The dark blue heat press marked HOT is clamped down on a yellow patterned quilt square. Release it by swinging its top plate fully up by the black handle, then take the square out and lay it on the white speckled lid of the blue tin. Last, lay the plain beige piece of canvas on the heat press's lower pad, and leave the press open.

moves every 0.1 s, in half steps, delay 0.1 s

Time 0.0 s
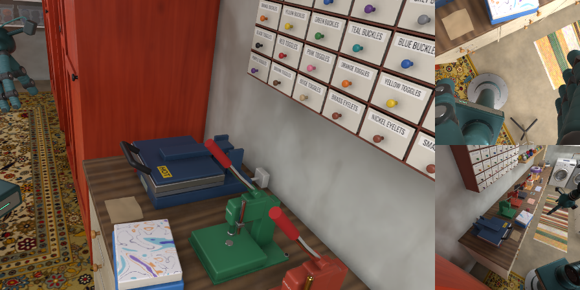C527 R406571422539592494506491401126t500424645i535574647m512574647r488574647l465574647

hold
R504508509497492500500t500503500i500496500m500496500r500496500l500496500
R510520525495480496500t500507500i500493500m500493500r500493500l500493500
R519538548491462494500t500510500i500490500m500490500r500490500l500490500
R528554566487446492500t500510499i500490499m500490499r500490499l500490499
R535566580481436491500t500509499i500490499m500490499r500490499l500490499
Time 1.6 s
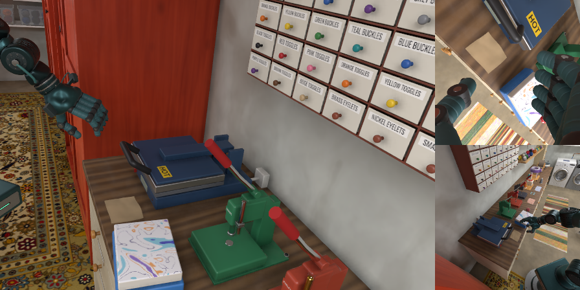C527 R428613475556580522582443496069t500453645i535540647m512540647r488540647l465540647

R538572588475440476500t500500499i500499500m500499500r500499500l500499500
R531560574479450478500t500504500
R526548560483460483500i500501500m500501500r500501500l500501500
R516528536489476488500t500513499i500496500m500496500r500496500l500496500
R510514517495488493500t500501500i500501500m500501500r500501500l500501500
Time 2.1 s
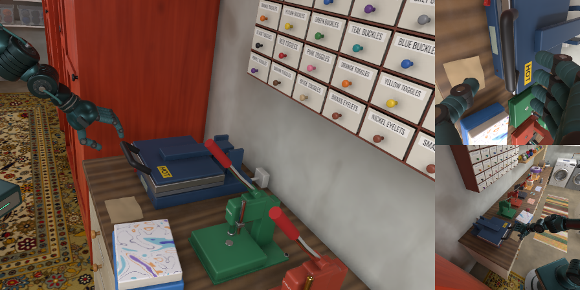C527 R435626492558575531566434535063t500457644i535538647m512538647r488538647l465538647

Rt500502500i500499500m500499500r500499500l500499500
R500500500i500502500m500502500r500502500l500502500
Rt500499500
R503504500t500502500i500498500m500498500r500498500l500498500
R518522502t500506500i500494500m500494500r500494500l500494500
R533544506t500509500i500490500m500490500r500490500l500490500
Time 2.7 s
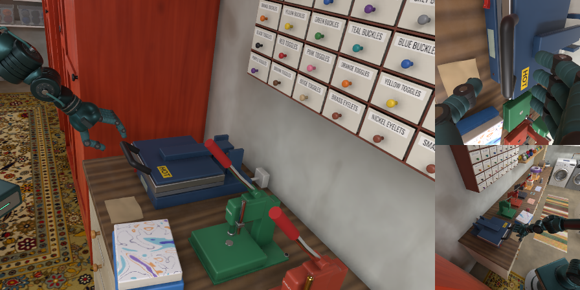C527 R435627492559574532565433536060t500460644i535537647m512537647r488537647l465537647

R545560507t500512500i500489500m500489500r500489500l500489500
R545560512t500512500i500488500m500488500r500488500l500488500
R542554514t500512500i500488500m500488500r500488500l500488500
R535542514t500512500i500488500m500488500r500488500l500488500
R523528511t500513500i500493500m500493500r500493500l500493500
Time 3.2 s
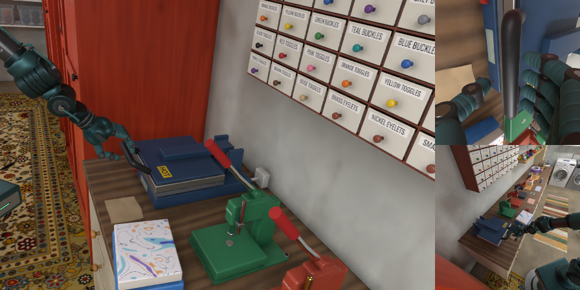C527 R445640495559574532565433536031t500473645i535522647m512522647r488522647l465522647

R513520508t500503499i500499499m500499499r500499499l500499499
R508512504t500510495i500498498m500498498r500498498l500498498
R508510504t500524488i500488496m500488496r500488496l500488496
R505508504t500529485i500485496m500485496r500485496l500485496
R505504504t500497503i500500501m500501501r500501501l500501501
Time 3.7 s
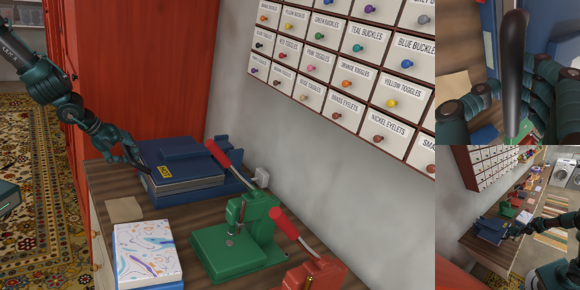C527 R449644496559574532565433536003t500490639i535512645m512512644r488512644l465512644

R505488504t500491506m500505503r500505503l500505503
R507468503500500497500t500495504i500504502m500504502r500504502l500504502
R508448504502500496500t500505498i500498499m500498499r500498499l500498499
R515426507503500493500i500497499l500497499
R521396512506500491500m500498499r500498499
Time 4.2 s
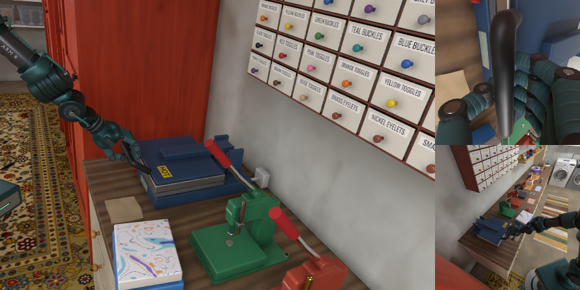C527 R450639497560573533564432535013t500481645i535512645m512511645r488511645l465511645

R528382515506500491500
R538376519505500489500t500520492i500498500m500498500r500498500l500498500
R545378525505500489500t500524490i500497499m500497499r500497499l500497499
R551380527506500488500t500525489i500497499m500497499
R554386528506500488500t500523491
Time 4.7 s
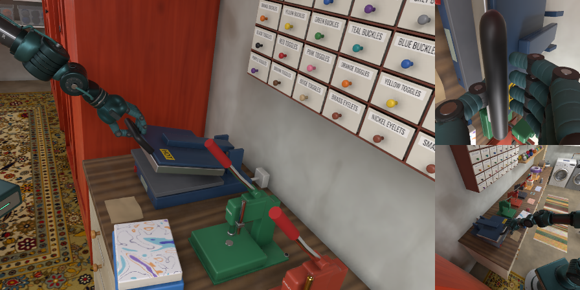C527 R456614501565568535559426532009t500481644i535509644m512509644r488508644l465508645

R559388531506500488500t500519493
R563390533505500489500t500515494
R568396537505500489500t500511495i500501500m500501500r500501500l500501500
R572400539505500489500t500509497i500502501m500502501r500501501
R575404540506500491500t500507498r500502501l500502501
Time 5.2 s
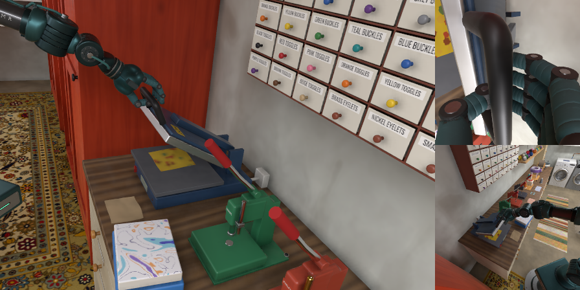C527 R470590508570560538553420529001t500488641i535508644m512508644r488508644l465508644

R577406539505500489500t500507498i500502501m500502501r500502501l500502501
R579410542505500489500t500507498
R583414544505500489500t500507497i500502500m500502500l500502500
R587416546504500492500t500506498r500501500
R587422546504500492500i500501500m500501500l500501500
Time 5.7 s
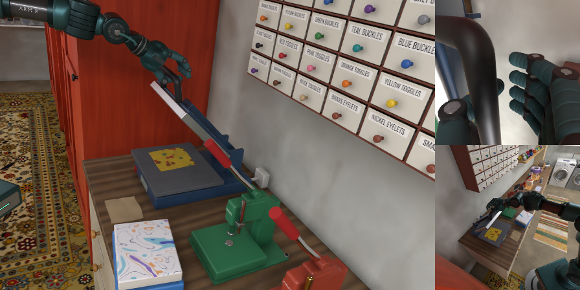C527 R489572519575552541546415525006t500486642i535510645m512510645r488510645l465510645

R584428546504500492500t500509497
R579440542504500492500t500511496i500498500m500498500r500499500l500499500
R568452537503500493500t500512496l500498500
R553464529502500496500t500511496
R537476520500500497500t500509497
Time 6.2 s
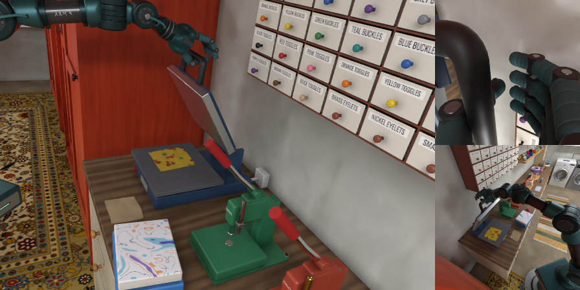C527 R507559528578546543541411522002t500489641i535510645m512509645r488510645l465510645

R525482514t500506498l500500499
R518484512t500504499i500501500m500501500r500501500l500501500
R515486511t500493505i500504502m500504502r500504502l500504502
R510490507t500492505
Rt500492505
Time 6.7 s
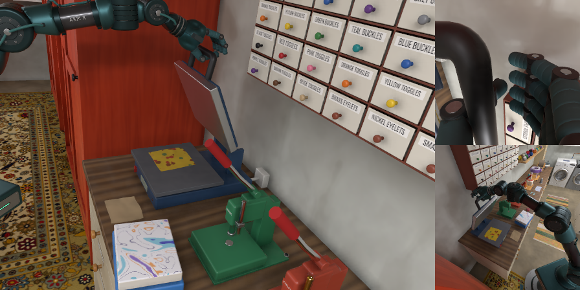C527 R512556531578545543539411522006t500487643i535511646m512511646r488511646l465511646

hold
hold
Rt500502500
R503496505t500504499
R506494505t500506499
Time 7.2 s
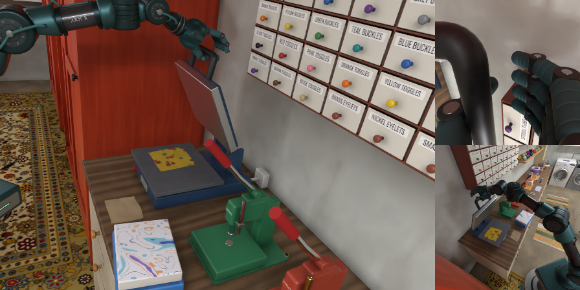C527 R512556531578545543539411522016t500479646i535513647m512513647r488513647l465512647

R510494507t500507499
R500500500500500500500t500508498
Rt500509498
Rt500510497
hold
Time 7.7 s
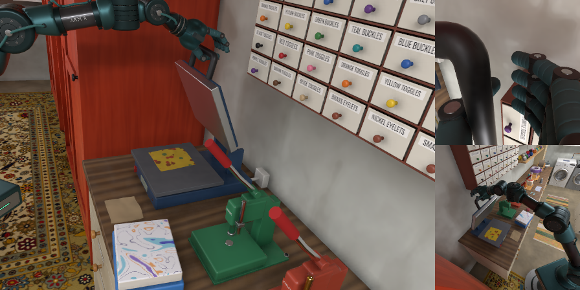C527 R512556531578544543538410522012t500483645i535513647m512513647r488513647l465512647

Rt500507498
hold
R501496502l500501500
R497498500500502503500t500501499i500504500m500504500r500504500l500504500
R490500497t500497499i500507500m500508500r500507500l500508500
R484502494t500491499i500510500m500510500r500510500l500510500
R480502490t500487499i500510500m500510500r500510500l500510500
R480506490t500487500
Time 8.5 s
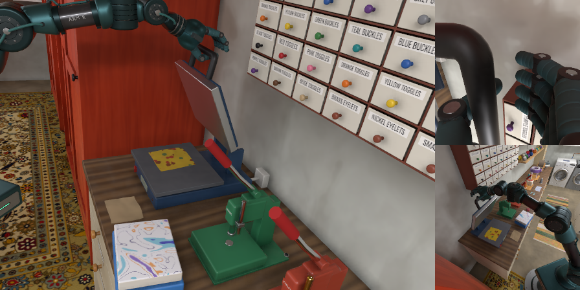C527 R510556530579545543539410521021t500481644i535520647m512520647r488520647l465520647

R482508488
R481508491t500496501
R483508490
R476498487
R466486480
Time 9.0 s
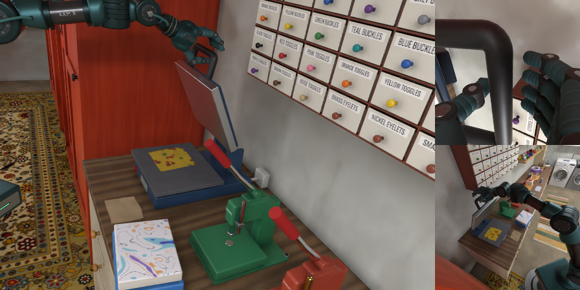C527 R506557528578545543540411522036t500472644i535525647m512526647r488526647l465526647

R442474470502502503500
R418468458505504507500
R403482454516516518500
R399514454531532537500
R400542463540542550500
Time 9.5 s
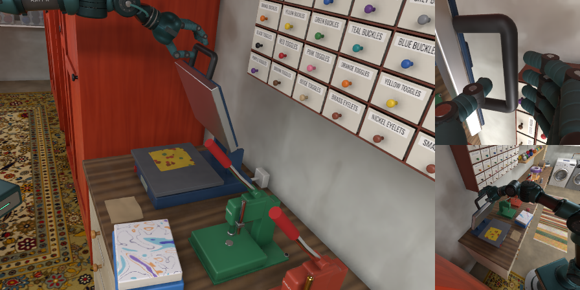C527 R489553519578548541548413512036t500472644i535526647m512526647r488526647l465526647

R407556466544548555500
R419564472547548555500
R428570475550552553500
R439576480549554551500
R449580487548554547500
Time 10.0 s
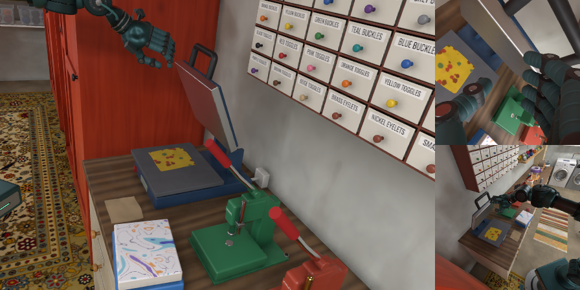C527 R468568511567566534574447458036t500472644i535526647m512526647r488526647l465526647

R460586492549556544500
R469592495549558541500
R477596499548560540500
R484600502548562540500
R493600505546564536500
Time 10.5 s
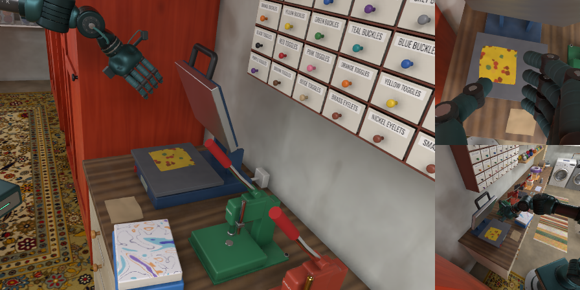C527 R459590509557575533551499414036t500472644i535526647m512526647r488526647l465526647

R500600507543566536500
R507600513540568538500
R510600515538568539500
R517598517535568539500
R523596518533570540500
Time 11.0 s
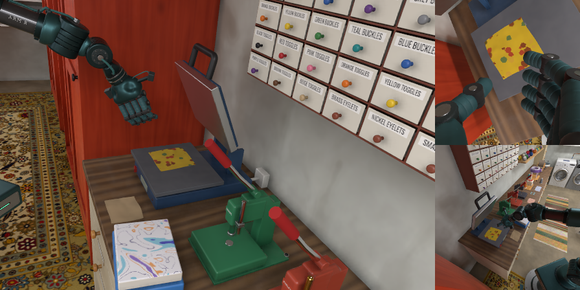C527 R460615512549582529492538408036t500472644i535526647m512526647r488526647l465526647

R530594521531570540500
R532592521528568539500
R528578519523558535500
R523562515518546529500
R516536508510530517500
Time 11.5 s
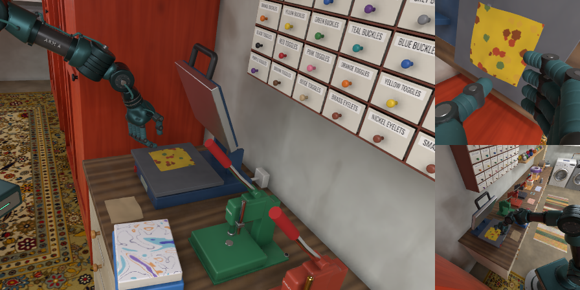C527 R466636517536590525435544438036t500472644i535526647m512526647r488526647l465526647

R508518504506514508500
hold
hold
hold
R511516509489500515500
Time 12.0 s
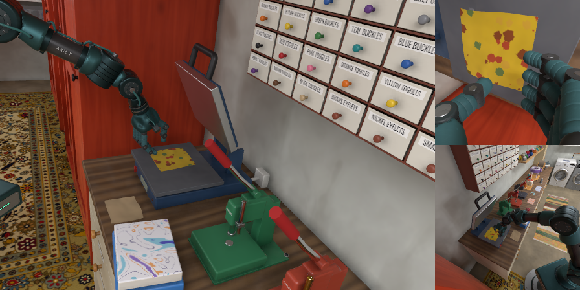C527 R468640517533591525427542446036t500472644i535526647m512526647r488526647l465526647

R524536517478500531500
R533558526467500543500
R531564522467500543500
R520562518476500535500
R511548509485500520500
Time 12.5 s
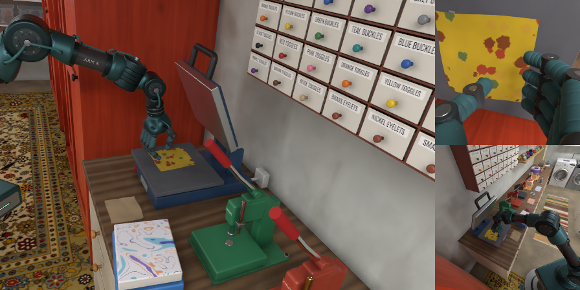C527 R473650521507600505420509441036t500472644i535526647m512526647r488526647l465526647

R504526502494500509500
hold
R500506500500500500500
hold
hold
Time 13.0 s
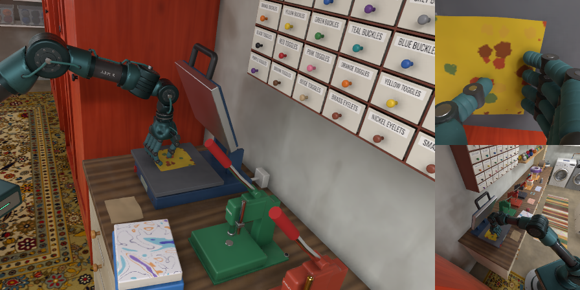C527 R473655522500600501419501441035t500472644i535525646m512525646r488526646l465525646

Rt500504500i500497500m500497500r500497500l500497500
Rt500505500i500495500m500495500r500495500l500495500
Rt500505500
Rt500505500i500496500m500496500r500496500l500496500
Rt500505500i500496500m500496500r500496500l500496500
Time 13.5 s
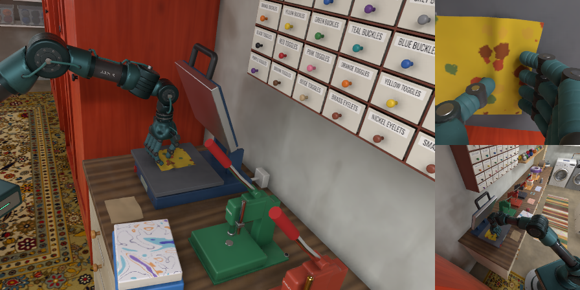C527 R473655522500600501419501441026t500476644i535520646m512521646r488521646l465521646

Rt500505500i500496500m500496500r500496500l500496500
Rt500505500i500496500m500496500r500496500l500496500
Rt500505500i500496500m500496500r500496500l500496500
Rt500505500i500496500m500496500r500496500l500496500
Rt500504500r500496500l500496500
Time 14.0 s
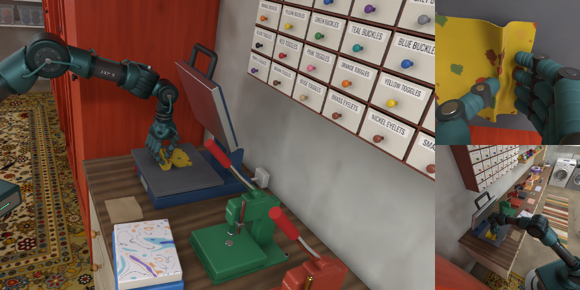C527 R473655522501600501419501441014t500482644i535515646m512515646r488515646l465515646

Rt500504501i500496501m500496501r500496501l500496501
Rt500504501r500496501l500496501
Rt500504500i500496500m500496500r500496500l500496500
Rt500505500i500495500m500495500r500495500l500495500
Rt500506500i500495500m500495500r500495500l500495500
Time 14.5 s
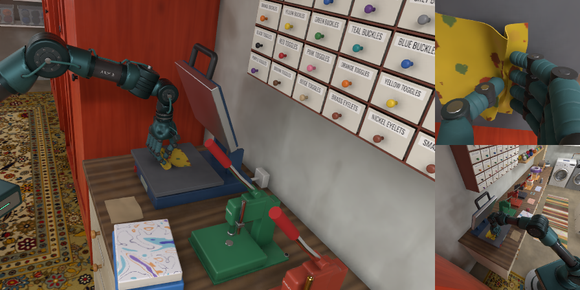C527 R473655522501600501419501441004t500487644i535509646m512509646r488509646l465509647

Ri500495500m500495500r500495500l500495500
Rt500505500i500495500m500495500r500495500l500495500
Rt500505500i500495500m500495500r500495500l500495500
Rt500501500i500495500m500494500r500494500l500495500
Rt500505498i500499500m500497499r500497499l500499500
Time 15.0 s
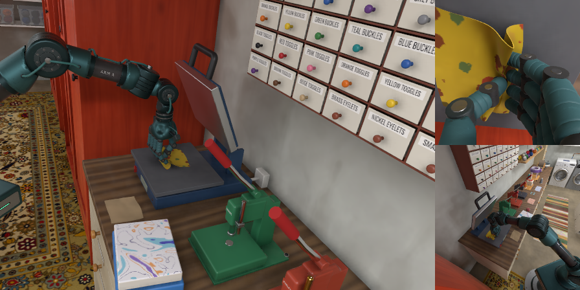C527 R473654522501600501419501441000t500490646i535502647m512506648r488505648l465502647

Rt500511496i500498499m500495498r500495498l500497499
Rt500516493i500496498m500493497r500493497l500496498
R500506500t500517493m500492497r500492497
R500504500l500497498
R499496498502500496500
R495482496507500490500t500514493
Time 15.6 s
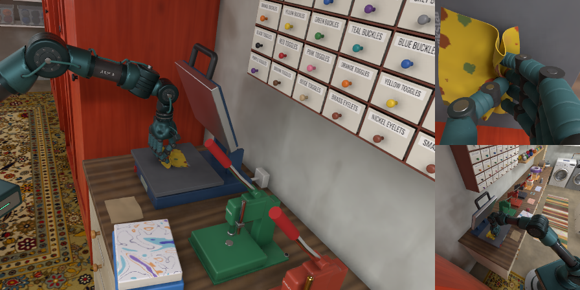C527 R474654522501600501419501441000t500492645i535498645m512506648r488506648l465497645

R489460491517500478500r500491496
R482436488526500464500
R475428486530500459500
R475432486528500460500
R480454490521500470500
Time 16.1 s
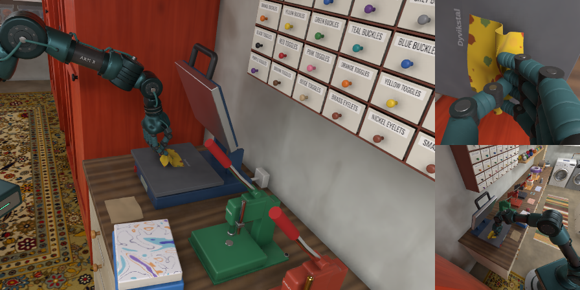C527 R470643520524595518423530443000t500497643i535498645m512503647r488507649l465497644

R489476495511500485500
Rm500494497
R502498499502500499500i500499499
R500500500
R500500500t500495502i500507502m500500499r500500499l500507502
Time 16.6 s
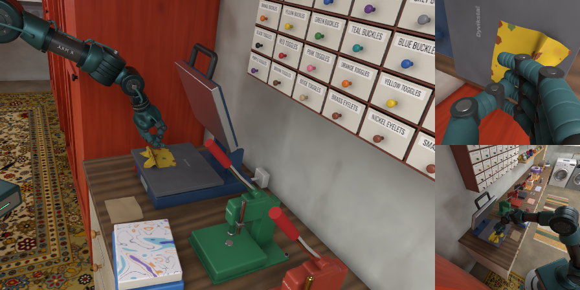C527 R469638519534591525427542446000t500498642i535497644m512504647r488504647l465497644

Rt500496502i500507502
Rt500498501i500505502m500499499r500499499
R497488490504500495500t500503499i500500499m500497499r500496498l500501500
R490466473508502487500t500501500i500499500m500498499r500497499
R488444445515504480500t500499501i500501500r500498499l500501500
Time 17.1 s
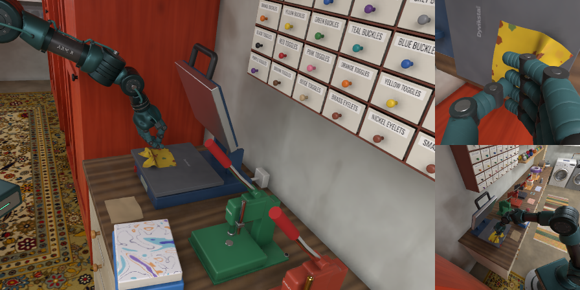C527 R468637518535590526428544447000t500497642i535502646m512505647r488505647l465503646

R492434420517504476500t500498501
R506444398515506477500t500498501m500499500r500499499l500501501
R517462387512506482500
R529484379506508491500
R538496377503508498500m500499499
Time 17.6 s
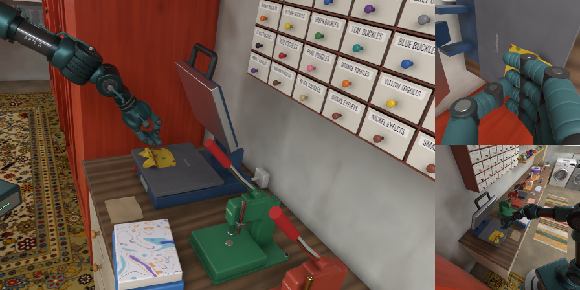C527 R470624496551579534435562456000t500497643i535504646m512505647r488505647l465504647

R542506377500508500500
R542508379500506500500t500498500
R542506379500508500500
R542508377500508500500
R543506378500508500500i500499500l500499499
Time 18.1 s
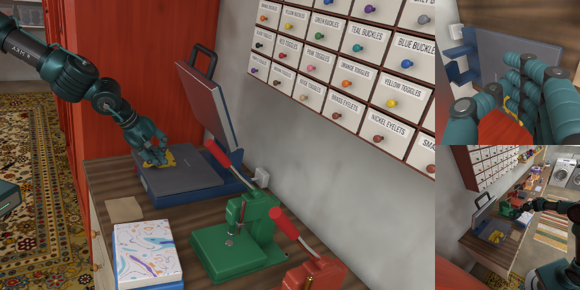C527 R480625467554578532432562461000t500497642i535504646m512505647r488505647l465504647

R543508378500508500500t500499500
R542506379500508500500
R542508379499508498500
R542510379500508500500
R537514380498508501500t500499501
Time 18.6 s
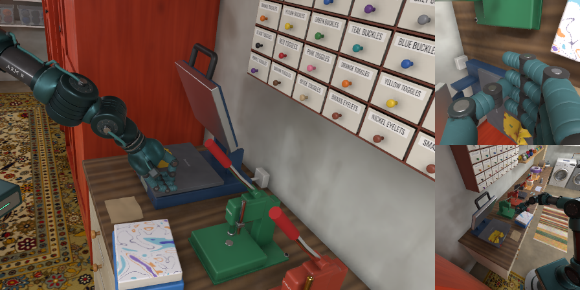C527 R491627437556578528430562465000t500496642i535503646m512505647r488505647l465503646

R512528396496506508500
R476552421491504519500
R447564450487502529500
R431564466484502536500
R428554475482500540500
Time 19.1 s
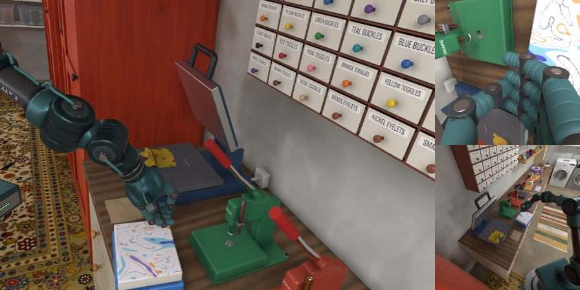C527 R488637416545587521421550464000t500496642i535503646m512505647r488505647l465503646

R428552478481500543500
R437552481481500543500
R451554486481500543500
R474550494482500537500
R494540502485500530500
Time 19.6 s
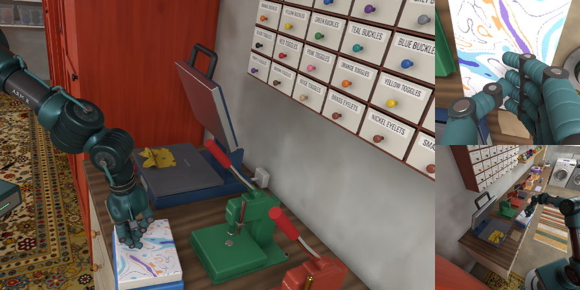C527 R472650411513599507410515459000t500496642i535503646m512505647r488505647l465503646

R503528505489500523500
R505514504
hold
hold
hold
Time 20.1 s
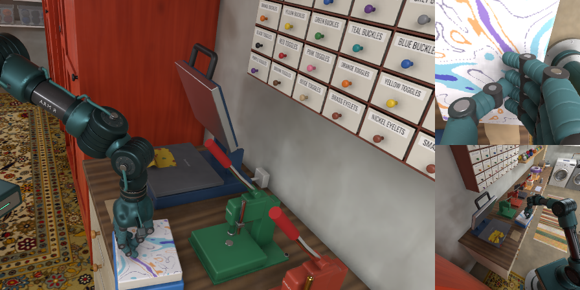C527 R472655411501600501409501459000t500496642i535503646m512505647r488505647l465503646

hold
R499476508503500493500t500498500i500501500m500501500
R495454521507500485500t500492501i500506501m500506501r500505500l500506501
R490436549511498477500t500483502i500515501m500514501r500513500l500515501
R487438578513496471500t500478502i500514500m500513500
R482446606517494466500i500515500m500514499r500515500l500515500
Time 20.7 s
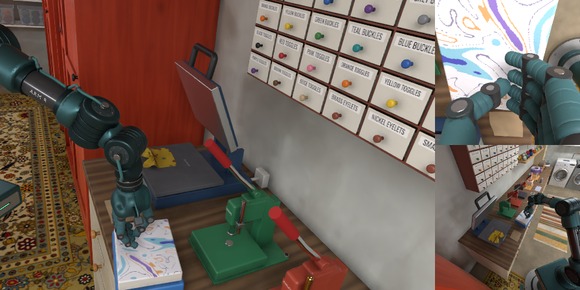C527 R471646417511599506410513459006t500489643i535511647m512513647r488512647l465511646

R480458620517492466500
R479466626518492467500m500506500r500506500
R479468628518492467500t500497500
R480470627518492467500m500501500
R481474629516492471500
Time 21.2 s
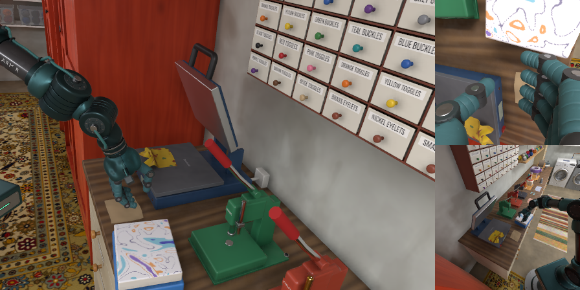C527 R467637447538590521420543458031t500474644i535523647m512524647r488523647l465522646

R481482632512492479500t500501500m500499500
R481490632510490486500
R483498630503490493500
R484506632498490501500
R485514634494490509500
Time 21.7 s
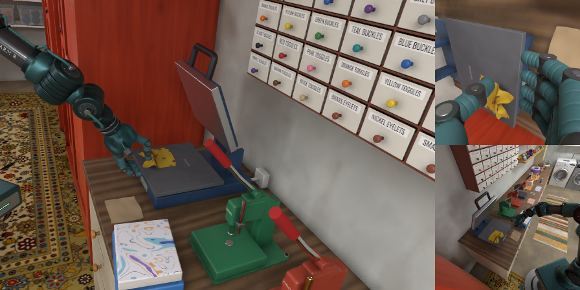C527 R462633479547583530430556456030t500475644i535523647m512523647r488523647l465523646

R485520631492490513500
R485522626490492514500
R484522619490492514500
R488516600492492513500
R492512575494494509500
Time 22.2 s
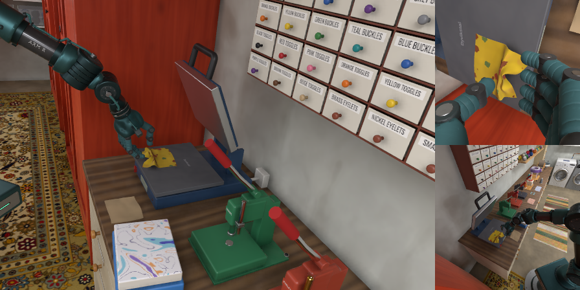C527 R458638509536589527428545447030t500475644i535523647m512523647r488523647l465523646

R496506540
R499504516
hold
R500500500
hold
R506510505494500509500
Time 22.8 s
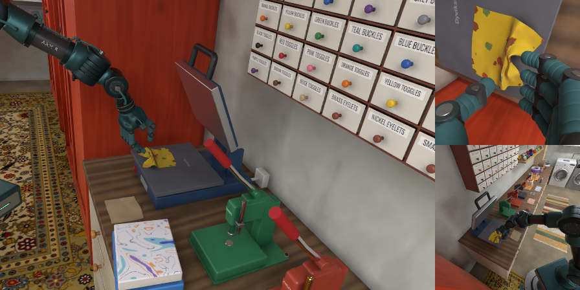C527 R457640517533591526428542444030t500475644i535523647m512523647r488523647l465523646

R520528515483500524500
R533550523472500537500
R541564527467500543500
R533564523471500538500
R519556516480500527500
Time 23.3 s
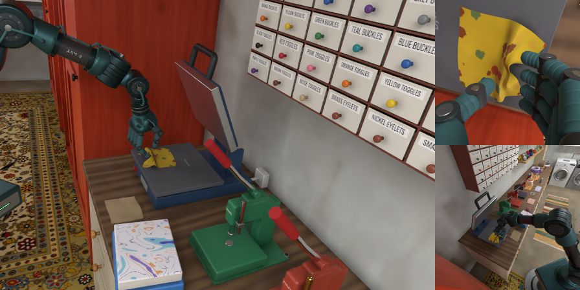C527 R463649521510599508421513439030t500475644i535523647m512523647r488523647l465523646

R507538507489500513500
R501520502496500505500
hold
R500508500
Rl500501501
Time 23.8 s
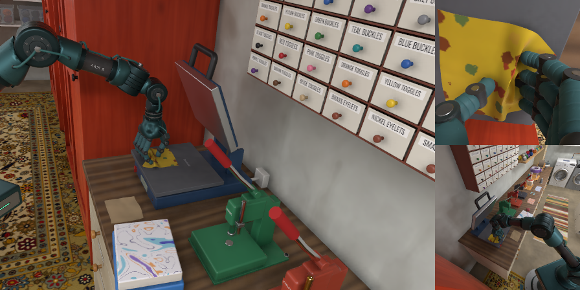C527 R464655522500600501421501439029t500475644i535522646m512522646r488523647l465522646

Rt500501500i500499500m500499500r500498500l500499500
Rt500504500i500496500m500496500r500495500l500496500
hold
Rt500504500i500496500m500496500r500495500l500496500
Rt500504500i500496500m500496500r500495500l500496500
Rt500504500r500495500
